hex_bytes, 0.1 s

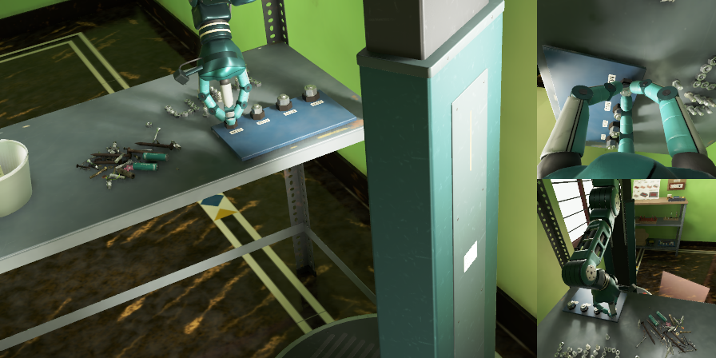R -178 830 1550, 1 100 0, -15 0 99, 13, tips 0 -15 151, 13 7 152, -13 7 152. Base. Camera 1566, -6 54 84, 99 12 0

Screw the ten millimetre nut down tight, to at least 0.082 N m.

8017FE8087F7804AA4FF6800800800800800800800800800800800800
